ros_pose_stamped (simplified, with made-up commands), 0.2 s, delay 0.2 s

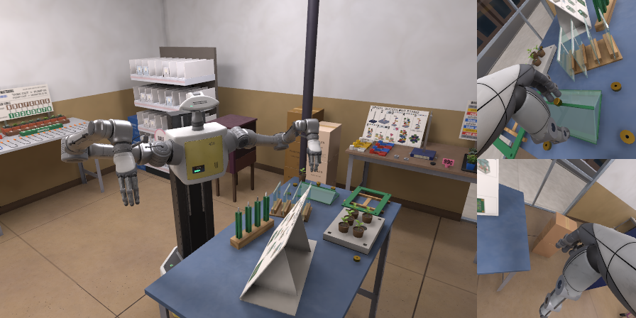R 520 -454 323, 0 0 -100, 98 -20 0, 104, tips 9 -10 133, 25 112 135, 6 113 135, -11 113 131. L 377 526 147, 2 0 -100, -89 46 -2, 58, tips 13 -14 134, 26 -88 135, 7 -88 135, -11 -44 71. Base. Camera 1591 -632 851, -81 46 -37, 50 86 -2
right_pose: {position: {x: 0.5203, y: -0.4540, z: 0.3230}, orientation: {x: -0.773, y: -0.634, z: -0.001, w: 0.002}}
right_gripper: {position: 0.1037}
right_thumb: {thumb_x: 0.0088, thumb_y: -0.0100, thumb_z: 0.1331}
right_index: {index_x: 0.0249, index_y: 0.1123, index_z: 0.1349}
right_middle: {middle_x: 0.0065, middle_y: 0.1127, middle_z: 0.1353}
right_ring: {ring_x: -0.0114, ring_y: 0.1131, ring_z: 0.1313}
left_pose: {position: {x: 0.3771, y: 0.5261, z: 0.1471}, orientation: {x: -0.519, y: 0.855, z: -0.005, w: 0.008}}
left_gripper: {position: 0.0580}
left_thumb: {thumb_x: 0.0125, thumb_y: -0.0135, thumb_z: 0.1341}
left_index: {index_x: 0.0259, index_y: -0.0880, index_z: 0.1355}
left_middle: {middle_x: 0.0066, middle_y: -0.0875, middle_z: 0.1355}
left_ring: {ring_x: -0.0109, ring_y: -0.0437, ring_z: 0.0711}
base: {forward: 0.0000, left: 0.0000, turn_left: 0.000}

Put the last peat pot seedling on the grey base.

right_pose: {position: {x: 0.5202, y: -0.4541, z: 0.3230}, orientation: {x: -0.773, y: -0.634, z: -0.001, w: 0.002}}
right_thumb: {thumb_x: 0.0088, thumb_y: -0.0099, thumb_z: 0.1331}
right_middle: {middle_x: 0.0065, middle_y: 0.1127, middle_z: 0.1354}
left_pose: {position: {x: 0.2826, y: 0.5549, z: 0.1218}, orientation: {x: -0.491, y: 0.871, z: 0.000, w: 0.002}}
left_gripper: {position: 0.0585}
left_thumb: {thumb_x: 0.0130, thumb_y: -0.0135, thumb_z: 0.1341}
left_index: {index_x: 0.0260, index_y: -0.0874, index_z: 0.1355}
left_ring: {ring_x: -0.0109, ring_y: -0.0438, ring_z: 0.0710}
